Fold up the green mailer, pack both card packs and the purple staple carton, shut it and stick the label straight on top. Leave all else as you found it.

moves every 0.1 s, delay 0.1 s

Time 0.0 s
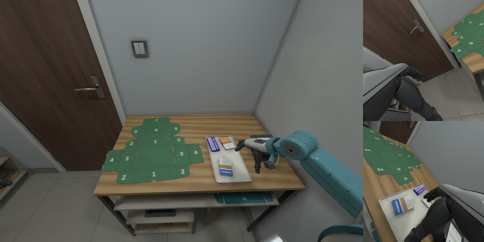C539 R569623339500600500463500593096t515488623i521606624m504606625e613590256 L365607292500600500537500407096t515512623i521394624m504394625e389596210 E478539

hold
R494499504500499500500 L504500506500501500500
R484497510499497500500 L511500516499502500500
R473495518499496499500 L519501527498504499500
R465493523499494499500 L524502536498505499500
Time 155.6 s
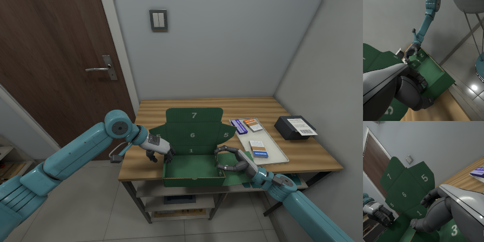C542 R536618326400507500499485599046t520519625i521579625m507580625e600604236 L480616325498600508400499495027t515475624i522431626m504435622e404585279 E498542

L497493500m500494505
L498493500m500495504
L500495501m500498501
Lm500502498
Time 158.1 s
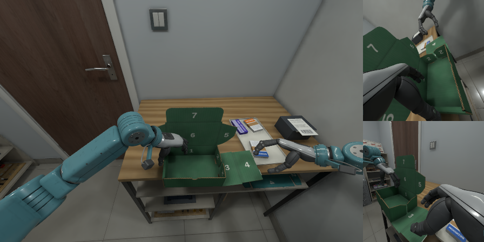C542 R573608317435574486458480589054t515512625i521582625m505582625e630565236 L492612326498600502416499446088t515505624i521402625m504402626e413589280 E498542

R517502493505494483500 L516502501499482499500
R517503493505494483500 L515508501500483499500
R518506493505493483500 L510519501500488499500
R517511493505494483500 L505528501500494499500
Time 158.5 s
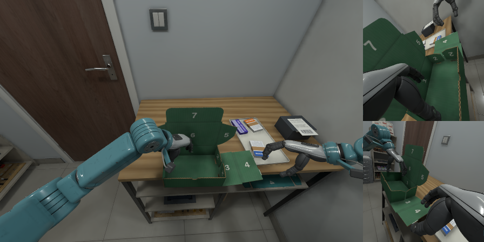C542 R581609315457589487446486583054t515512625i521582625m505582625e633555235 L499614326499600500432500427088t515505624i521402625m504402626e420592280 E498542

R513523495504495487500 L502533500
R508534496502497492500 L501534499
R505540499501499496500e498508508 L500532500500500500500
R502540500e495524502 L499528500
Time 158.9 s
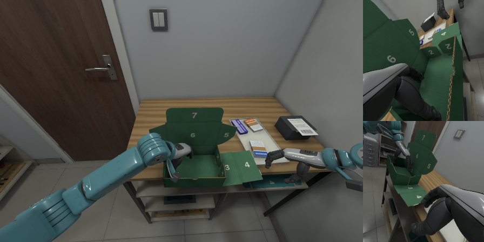C542 R587620312473596489439492579054t515512625i521582625m505582625e633554235 L499628326500600500434500425088t515505624i521402625m504402626e421597275 E498542

R500534500 L499522500
R499526499 L500516500
R500515500 L499512499m500498500
R500506501
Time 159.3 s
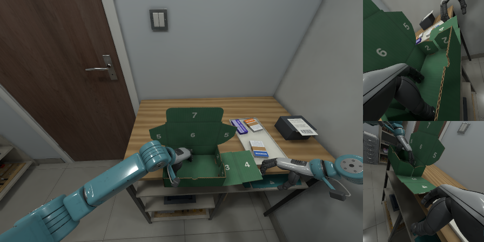C542 R587633313473596489439492579054t515512625i521582625m505582625e631564236 L500633327501600502434502425088t515506624i521402625m504404625e421599273 E498542

hold
Lt500498500m501496501
Lm501495501
hold
Lt501497500m501494501
R500499501 Lt501497501
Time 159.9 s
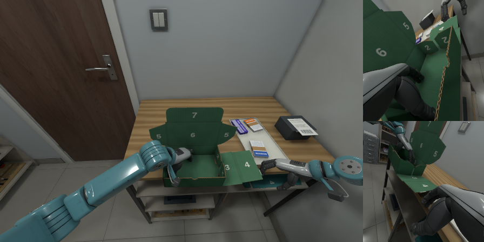C542 R587633313473596489439492579054t515512625i521582625m505582625e631565235 L500633327501600501434502425089t515506624i521402625m504404624e421599273 E498542

Lm500494502
Lm500493502
L499512499
Lt501497501
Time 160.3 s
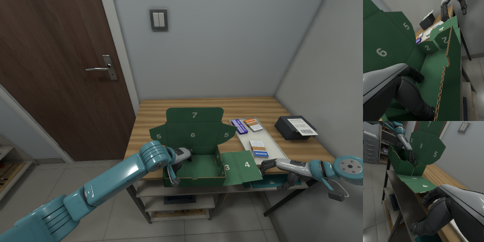C542 R587633313473596489439492579054t515512625i521582625m505582625e631565236 L500633327501600502434502425088t515506624i521402625m504403625e421599273 E498542

Lm500492501
R495502500499500500500t500505500i500495500m499496500
R486503498497499501500 Lm500491500
R482499497500500500500m500496500 Lt501496500m501490500
R486491497509502499500t501509499i500495500
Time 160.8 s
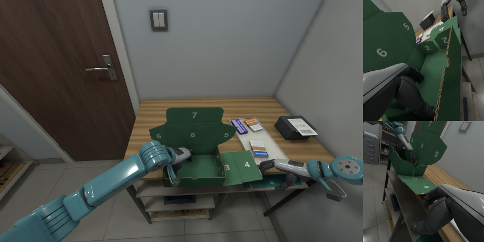C542 R585634312473596488439493579048t515515625i521578625m504579625e630565236 L500633327501600502434502425088t515506625i521402625m504404626e421599273 E498542

R487485496516502498500t501519496i500490498m500494499 Lm501489500
R486482497518501498500t500499500i501501500m500499500e506477485 Lt501495501
R488480501518501497500i501505501e501493482 Lm500491500
R489482503517502497500i501508502m500502501e499501482
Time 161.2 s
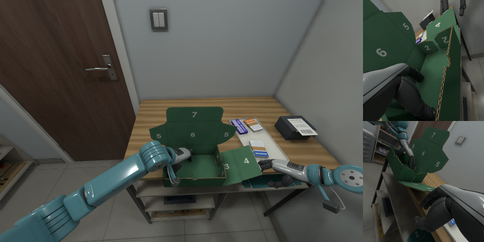C542 R579628312475597506441480578029t516528623i520570624m504574624e633557232 L500633327501600502434502425090t515506624i521402625m505400625e421599273 E498542

R491486503513501498500i501505501e499501488
Ri501503500e500500495 Lt501494502m500497501
Lm500499501
R500501502500500500500 Lm500500501
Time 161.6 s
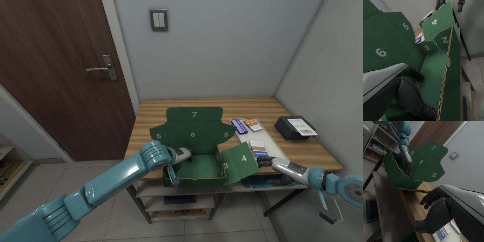C542 R576622313478595524441468574045t515518624i521578626m504576625e633557227 L500633327501600501434502425092t515506624i521402625m504396625e421599273 E498542

Ri500500499 Lt501494501i500503501
R500500501i500499499 Lt501488502i500507502m500504501
Lt501480502i500512502m500507501
Lt501476502i500512501m500509501
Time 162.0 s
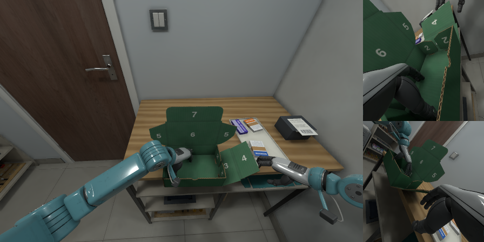C542 R576622313478595524441467574045t515517624i522578625m504576625e633557227 L500633327501600501434502425091t515506624i521404626m504396625e421599273 E498542

R499500502500499500500i499499500 Lt501474502i500513501
R493495505503494501500 Lt501478501i500510501
R487488509505488502500 Lt501485500i500505500m500503500
R483485512506485504500i500500501 Lt501493500i500499500m499500500
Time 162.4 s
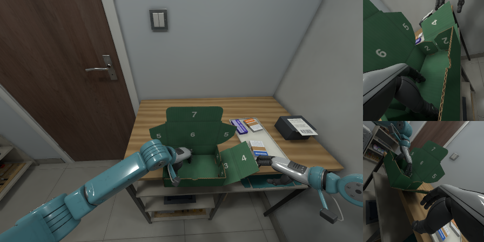C542 R574621314477594525439466572044t515517624i521577625m504576625e633557227 L500633327500600501434501425075t514497626i521411627m504403626e422599274 E498542

R480485513506484506500 Lt501499500i500497500m500499500
R480487514505483507500 Lt501503500i500495500
R481491514504482506500 Lt501505500i500494499m500499500
R482494514504482506500 Lt501506500i500493499m500499500
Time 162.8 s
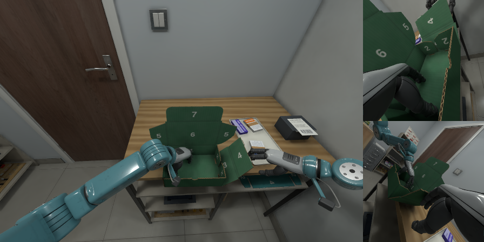C542 R566615318464590526428456553044t515517624i521576626m504576625e629568231 L500633327501600500434501425072t514494626i521412627m504404626e422599274 E498542

R482496513504483506500 Lt501506500i500495499m500498500
R482496510503483506500 Lt501506499
R483497508501482504500 Li500498500
R482498507500482503500 Lt501507499
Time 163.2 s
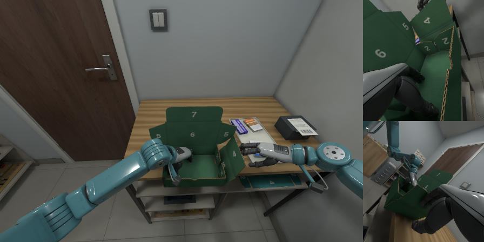C542 R558612323451585520421447531044t515517624i521576626m504576625e622581241 L500633327500600500434500425077t514496626i521404626m504405625e422599274 E498542

R479498506500483502500 Li500499500
R475497505500485499500m500501500
R472496504500488495500 Lt501507499
R471499502499494492500e492497521 Lm500496500
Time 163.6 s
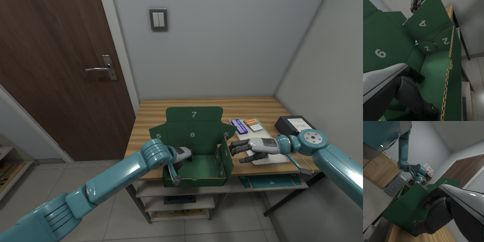C542 R550611324445583507417444510044t515517624i521576626m504576625e615586254 L500633327500600500434500425078t514496626i521403626m504405625e422599274 E498542

R472503501499498489500
R475510500499500485500
R477514500499500483500 Lt501507499
R483517500499501482500i501505500
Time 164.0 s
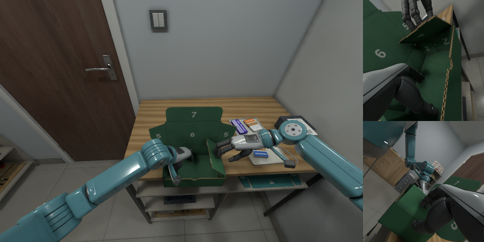C542 R539612325458591503409458506042t515517624i521573625m504577625e612585262 L500633327500600500434500425079t514497626i521403626m504403625e422599274 E498542

R489518500499501482500i501505500 L496513497
R495519501499500481500i501504500
R499520501499500482500i500501500
R502521501502500486500i499499500
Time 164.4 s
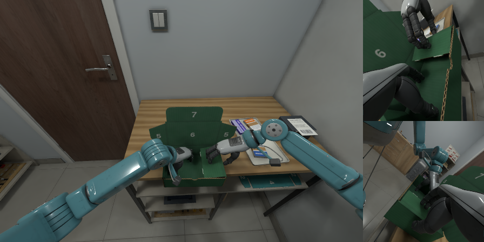C542 R535620325484599501402484507045t515517625i522578625m504576625e609584269 L500633327500600500434500425079t514497626i521403626m504403625e422599274 E498542

R503522501505500490500
R502521501506499494500
R501518501506499496500i500499500m500498500
R501512501504499498500
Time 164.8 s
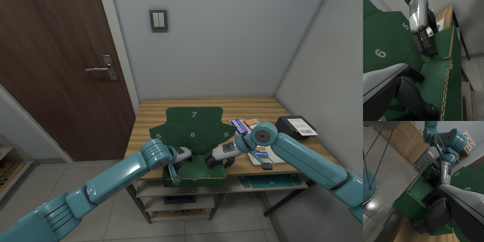C542 R536628325499600507400499506045t515517624i521578625m504578625e607585270 L500633327500600500434500425079t514496626i521403626m504403625e422599274 E498542

Ri500498500
hold
hold
Ri501499500
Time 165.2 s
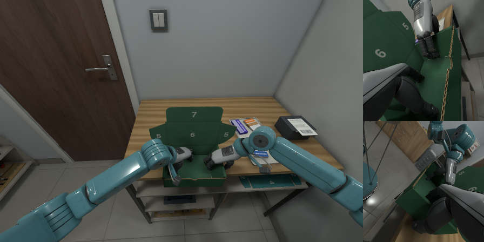C542 R537631325501599510400500505044t515517624i521577625m504577625e607585269 L500633327500600500434500425079t514497626i521403626m504403625e422599274 E498542

R501500500t500505500
R502500500i501500500m501500500
R502501501t500505500i499500500m501500500
R502501501t500504500i499500500m500499500
R502501501t500504500m499500500
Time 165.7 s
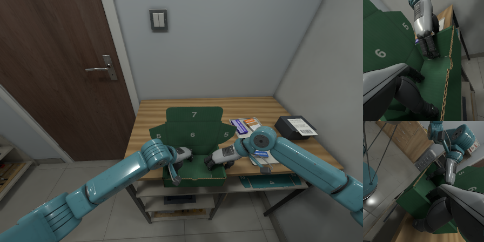C542 R537631325501599510400500505041t515522625i522577626m505578625e608585269 L500633327500600500434500425079t514497626i521403626m504403625e422599274 E498542

R503500500t500504500
R503500501t500504500
R502500501500501500500t500504500m500499500
R502501501t500504500i500499500
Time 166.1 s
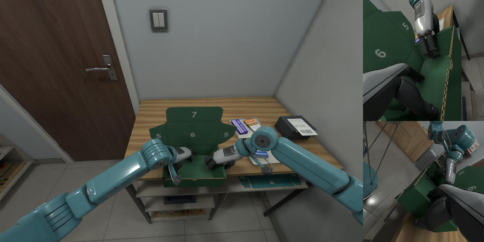C542 R538631325501599510400500505037t515526625i521578626m504579626e608585268 L500633327500600500434500425079t514497626i521403626m504403625e422599274 E498542

Rt500504500
Rt500504500
hold
Rt499503500
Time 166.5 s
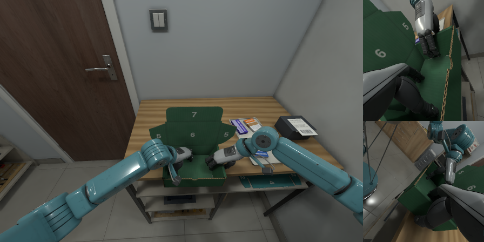C542 R538631325501599510400500506033t516531625i521579626m504579626e609585268 L500633327500600500434500425079t514497626i521403626m504403625e422599274 E498542

Rt499503500
Rt500503500
Rt500504500
hold
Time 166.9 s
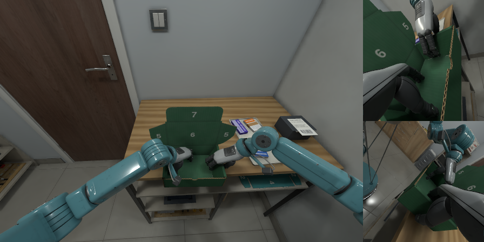C542 R539631325501599510400500506029t515535625i521579626m504579626e609585268 L500633327500600500434500425079t514497626i521403626m504403625e422599274 E498542

Rt500504500
Rt500504500
Rt501506497i500494499m500496499
Rt502520491i500484497m500491498
Rt504532482i499475494m501486496
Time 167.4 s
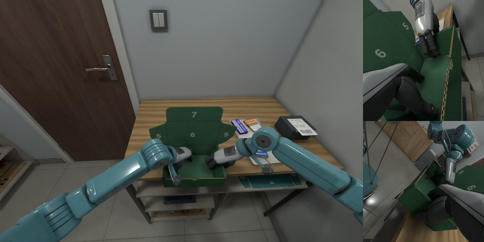C542 R539631325501599510400500506025t515538624i521578625m504579626e609585268 L500633327500600500434500425079t514497626i521403626m504403625e422599274 E498542

Rt505534481i499474493m501486496
Rt505534481
Rm500490497
Rt503528484m500494498
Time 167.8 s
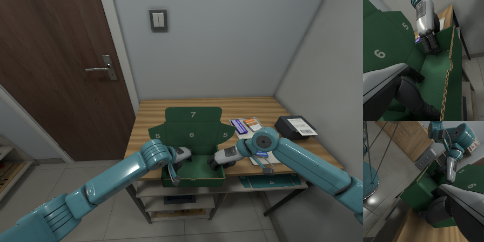C542 R539632325501599510400501506004t516547621i520565623m505568623e609585268 L500633327500600501434501425085t514502625i521403626m504403625e422599273 E498542

Rm500494499
Ri500484495
Rt503528484i500483495m500492498
hold
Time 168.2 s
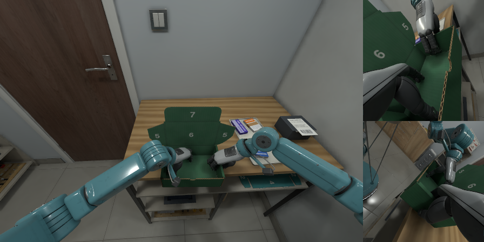C542 R539632325501599510400501506004t516548621i521566624m505568623e609585268 L500633327501600501434501425089t515506624i521403626m504401624e421599273 E498542

Rt503528484i499481494m500491497
Lt500497501m500501501
Lt500496501
R498498501t502523488i500485495m500493497 Lt500494501i500501500
Rt501508497i500495499m500497500 Lt500492501i500503500m501503501
Rt500499500i500501500m500501500 Lt500490501i500504500
Lt501491501i500503500
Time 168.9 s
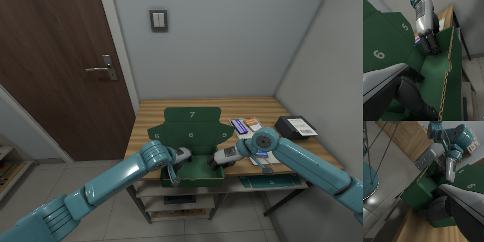C542 R539631325501599510400500506005t516547622i521566624m504568624e609585268 L500634327501600501434502425090t515506624i521403626m503400624e421599273 E498542

Rt500499499i500502500m500502500 Lt501493501i500501500
Rt500499499i500502500m500503500 Lt501495501m500502501
Rt500494499i500506500m500506500 Li500499500
Rt500483501m500505501 Lt500496501
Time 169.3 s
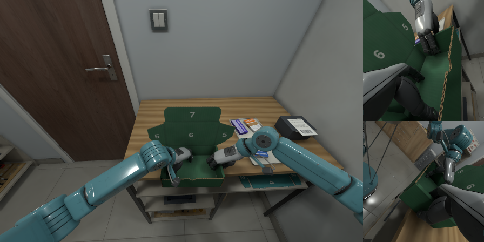C542 R539631325501599511400500506010t516544623i521568625m504569624e609585268 L500634327501600501434502425089t515506624i521404626m504400624e421599273 E498542

Rt499482502i500503501m500502501
Rt499487502i500500501m500499501 Lt501497501i500499500m501501501
Ri500498501m500497501
Ri500496500m500496500
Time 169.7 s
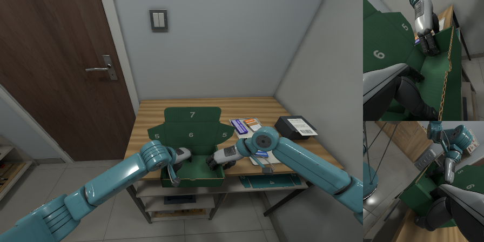C542 R539631325501599511400500506032t515527624i521573625m504574625e609585268 L500634327501600501434502425090t515506624i521403626m503400624e421599273 E498542

R500499501m500496500
R499490501m500497500
R498478500
R497470500 Li500499500
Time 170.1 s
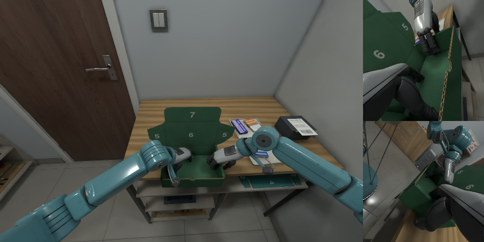C542 R538629325501599511400500506029t515525624i521569625m504569625e609584269 L500634327501600501434501425090t515506624i521403626m504400624e421599273 E498542

R497469500 Lt500498501
R503472501499499498500
R509478500497498497500 Lt500497501
R511490500497498498500 Lt500493501i500503500m500502501
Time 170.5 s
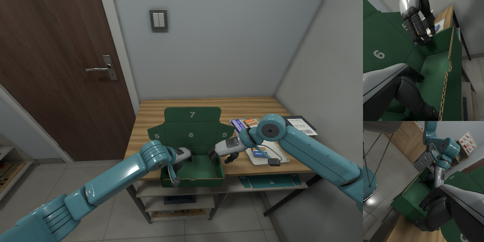C542 R538617325502599510400501505029t515525624i521569625m504569625e610580272 L500634327501600501434501425090t515506624i521402626m504400624e421599273 E498542

R509502501498499499500 Lt500489501i500506501m500504501
R505510501499499499500 Lt501486501i500507501m500505501
R502512501 Lt501488502i500505501m501504501
R501515501499500499500i501499500 Lt501491502i500503501
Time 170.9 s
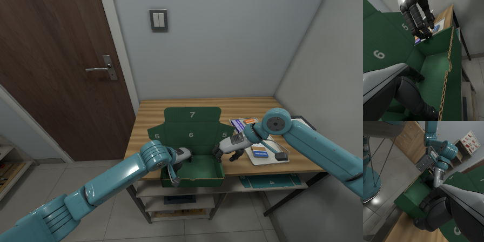C542 R541615325503600508400503503029t515525624i521569625m504569625e611578272 L500634327501600501434501425089t515506624i521404626m504400624e421599273 E498542

R502518501 Lt501493501i500501500m501503501
R503518501 Lt501495501i501500500
R504516500 Lt501494501i500501500
R504509500i501503502m499503502 Lt501495501i500501500
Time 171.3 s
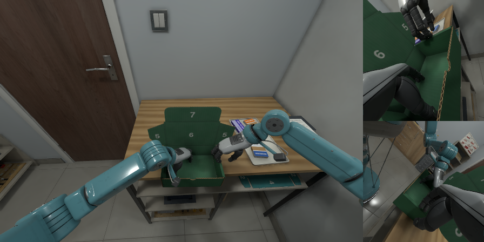C542 R541616325501600508400501503026t515525624i521566624m505566624e611579272 L500634327501600501434501425088t515505624i521405626m504400625e422599274 E498542

R504503500m499504502 Lt500496501i500499500m500502501
R503497500i501503502m499503502 Lt500497501
R502493500
R500493501
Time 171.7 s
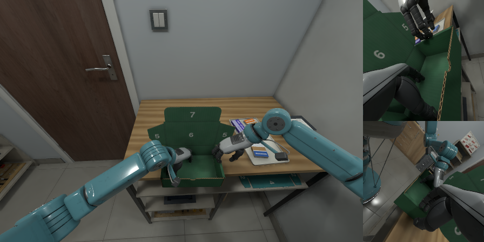C542 R542615324503600507400503503030t515525624i522570626m504570626e611578272 L500633327501600501434502425088t515506624i521405626m504401625e421599273 E498542

Ri499499499m501499499 Lt501493501i500501500m500502501
Ri499498499 Lt501490501i500503500
Rm500499499 Li500504500m500503501
Lt501491501i500502500
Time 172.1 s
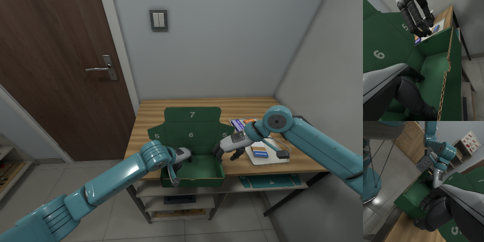C542 R542613324504600507400504503029t515525624i521569626m504569625e611578273 L500633327501600501434502425088t515506624i521405626m504401625e421599273 E498542

Lt501493501i500501500m500502501
Lt501494501i500499500
Lt501495501m500501501
Lt501496501i500498500
Lt501497501
hold
Li500499500
R500501501
R497501501504500500500t501502500i500498500 L496505498t501498501m500500501
R492502502511501501500t501506499i500495499m500498500 L493494497
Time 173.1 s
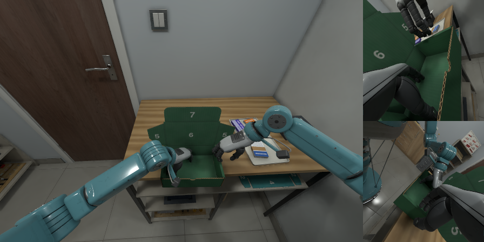C542 R542613325504600508400504503028t515525624i521568626m504569625e611578273 L500633327501600501434501425089t515506624i521403626m504401625e421599273 E498542

R489503502516502502500t500501500i500499500 L493478497499501501500t500497500i500501500
R488504500518502502500 L496460499t500494500i500503500m500503500e496486515
R491510500514501501500 L499453500t500489501i500506501m500504500e500483519
R495519500 L500453500t500504500i500498500m501500500e503483519
